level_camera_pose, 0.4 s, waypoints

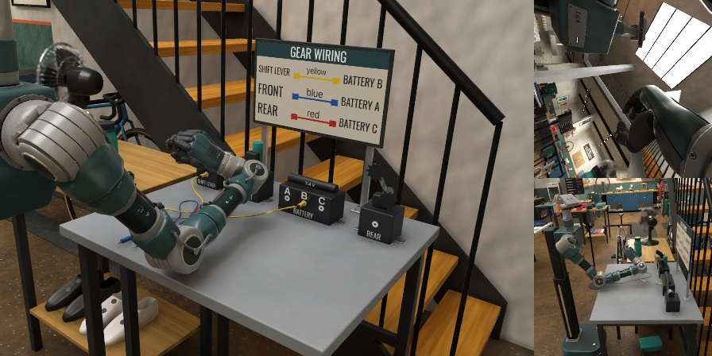R -236 347 1171, -93 5 36, -25 -80 -54, 6, tips 18 31 106, 18 62 108, 6 43 74, -10 40 66, -22 39 59. Base. Camera 545, 1 33 94, 100 -4 0
R441587543407505536475420446006t500500500i500500500m500500500r500500500l500500500 B500500500

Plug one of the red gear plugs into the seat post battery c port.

R427592548413540529451437440006t499500500i500501500
